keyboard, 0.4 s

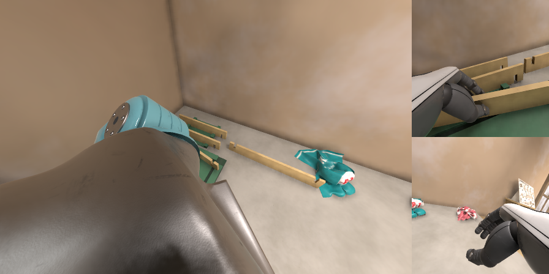R 505 453 -173, 22 83 52, 89 -39 25, 34, tips 15 22 124, 21 71 125, 4 71 125. L -112 568 474, 55 83 -13, -46 17 -87, 6, tips 12 -37 124, 21 -56 125, 0 -60 127. Base. Head 69 48. Camera 607, 0 74 67, 100 0 0

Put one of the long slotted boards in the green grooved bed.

L> d1 f2 w3 k3 j2 x6 thumb -1 -1 -1 middle 0 0 1
